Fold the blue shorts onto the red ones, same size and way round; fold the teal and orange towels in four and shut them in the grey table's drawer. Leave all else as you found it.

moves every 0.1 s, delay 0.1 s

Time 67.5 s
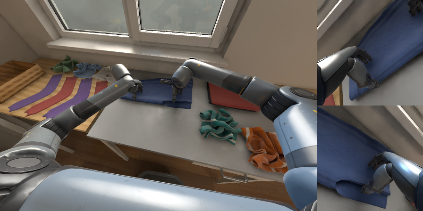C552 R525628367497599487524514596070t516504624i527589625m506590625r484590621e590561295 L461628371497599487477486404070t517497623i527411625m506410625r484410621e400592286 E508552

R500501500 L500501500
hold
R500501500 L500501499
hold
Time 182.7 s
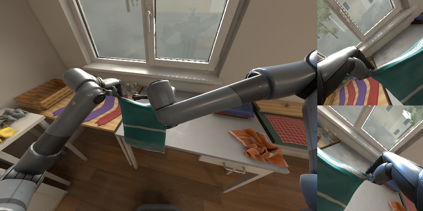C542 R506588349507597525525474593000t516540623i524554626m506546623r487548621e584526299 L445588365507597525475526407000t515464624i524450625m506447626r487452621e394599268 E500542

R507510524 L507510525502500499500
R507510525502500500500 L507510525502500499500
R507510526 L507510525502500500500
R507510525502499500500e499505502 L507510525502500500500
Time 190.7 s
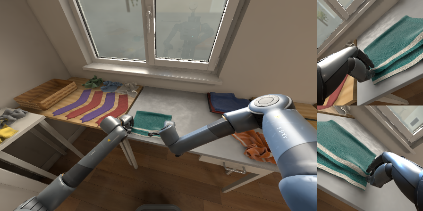C542 R511650347502599514518486597015t516532623i525565625m506561624r486567622e583560304 L448650359502599514481514403016t517469623i525437626m506436625r486432623e403616249 E500542

R500500497t500496500i500503500m500507500 L499499497i500497500r500499499
R500500497i500499500m500502500 L500499497m500499500
R499499496t500501500 L500499497i500501500
R499499496t500501500 L499499497m500501500
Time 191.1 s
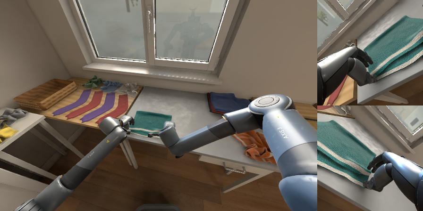C542 R511650346502599514518486597038t517519624i526574625m506574625r485572621e583560304 L448650357502599514481514403037t517480623i526427625m506426624r485427621e403616247 E500542

R499499497 L499499497
R499500498 L499500497
R500500498
L500500499t500499500
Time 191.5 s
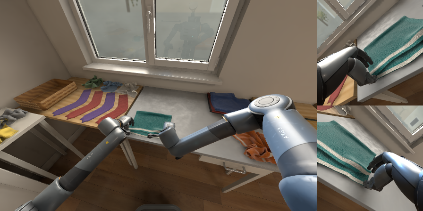C542 R511649345502599514518486597037t517520624i526573624m506573625r485573621e583560304 L448649356502599514481514403037t517480623i526427625m506427624r485427621e402616246 E500542

hold
hold
hold
R500497502 L500497500
R501494504 L500494501500500499500
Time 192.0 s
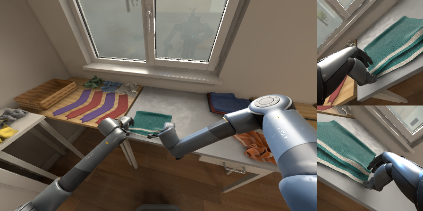C542 R511649344503599513518486597037t517520624i526573624m506573625r485573621e583560304 L448649356502599513481514403036t517479623i526427625m506427624r485427621e402616246 E500542

R501491505 L501491502
R501488506500501500500 L501488502
R501486505e501490500 L500486501
R501486504e500488501 L500486501
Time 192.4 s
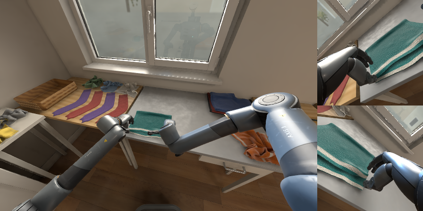C542 R511645347503599514519486597037t517520624i526573624m506573625r485573621e584558304 L448645356503599514481514403036t517479623i526427625m506427624r485427621e402616247 E500542

R500487502e501491500 L500487500
R500488501 L500488500
R500490501 L500490501
R500493500 L500494500
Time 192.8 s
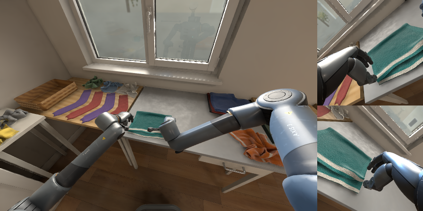C542 R511640348503599513519486597037t517520624i526573624m506573625r485573621e585555304 L448640357503599514481514403036t517479623i526427625m506427624r485427621e401614248 E500542

hold
L500499500
hold
hold
R498500500501500500500t500503500i500498500m500497500r500496499 L499499500
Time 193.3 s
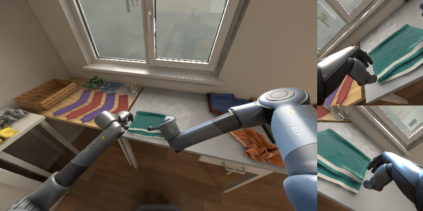C542 R511639348503599514519486597037t517520624i526573624m506573625r485573621e585554304 L448639357503599514481514403036t517479623i526427625m506427624r485427621e400614249 E500542

R494500499502500499500i500499500m500499500 L498498501
R491501499504499499500t500511498i500495499m500497499r500497500 L497497502
R488502498505499499500t500502500i500497500m500498500 L496496503
R488503498505499499500t500508498i500496499m500497499 L496496504
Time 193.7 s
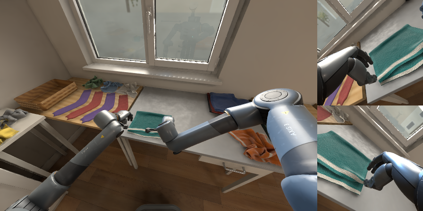C542 R509639347504598518518482597027t517527623i526570624m506571624r485569621e583555305 L447638357503599513481514403036t517479623i526427625m506427624r485427621e400614249 E500542

R487503498506499499500t500497501i500501501m500499501 L496495504
R488503498506499499500t500503500i500499500m500499500e484505506 L496494504
R488505498506499499500t500496501i500500501m500500501 L496494505
R488506499507499499500 L495493506500499501500
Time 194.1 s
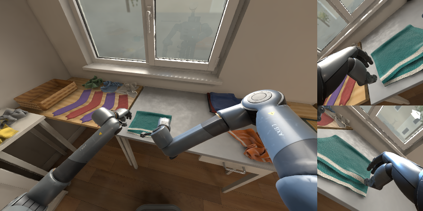C542 R503640347505596526517473595025t517528623i526569624m506569624r485569621e577557307 L445635359503599514481514403036t517479623i526427625m506427624r485427621e399612251 E500542

R490507498508499499500 L495492506
R492508498508499499500 L496492507
R493509499508499499500 L495492507
R495510499506499499500 L495491507
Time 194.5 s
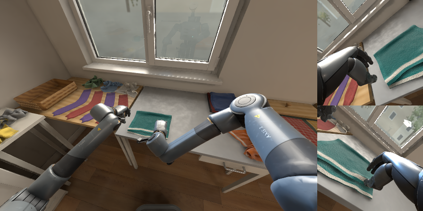C542 R499643347506592538515462591027t517525623i525569625m506569625r485569621e571562308 L443631362502599514481514403036t517479623i526427625m506427624r485427621e399611254 E500542

R497510499503500499500 L495491507
R498510500502500500500 L496491508
R499512501 L497491508
R500511503e495504500 L497492507
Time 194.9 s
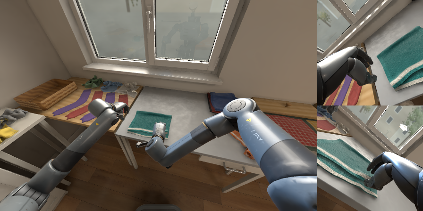C542 R498648347507590542514457589027t517525623i525569625m506569625r485569621e567567308 L441627365503599514481514403036t517479623i526427625m506427624r485427621e398609257 E500542

R501508506 L497493506
R501504509 L497494506
R501501511 L497494505
R502500511 L498494504
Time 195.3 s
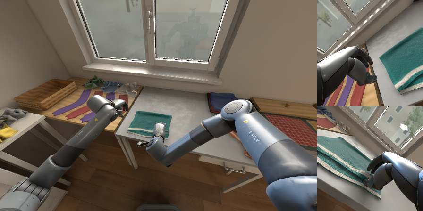C542 R498651350506590542514457589027t517525623i525569625m506569625r485569621e566569308 L440625368503599514481514403036t517479623i526427625m506427624r485427621e398608260 E500542

R503500510t500499500 L499495504
R502500508 L499497503
R501499506 L499498501
hold
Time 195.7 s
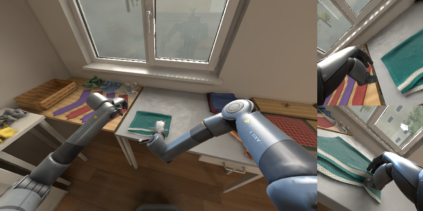C542 R498651354506590542514457589028t517524623i525569625m506569625r485569621e567568308 L439623370503599514481514403036t517479623i526427625m506427624r485427621e398607262 E500542

L500499500
hold
hold
R500501496
R499501492e497499501
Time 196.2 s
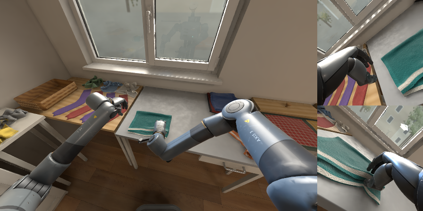C542 R499651354506590542514457589028t517524623i525569625m506569625r485569621e567568308 L439623370503599514481514403036t517479623i526427625m506427624r485427621e398607262 E500542

R498501488
R497499485499500499500
R497496486
R498493488
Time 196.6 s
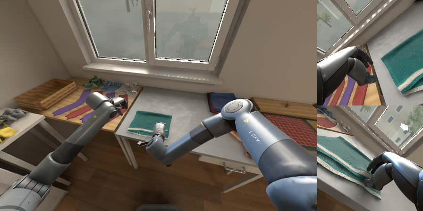C542 R498650349507591542514458590028t517525623i525569625m506569625r485569621e566568308 L439622370503599514481514403036t517479623i526427625m506427624r485427621e398607262 E500542

R502489493
R506486497
R509486498e509488500
R510487497e510489499
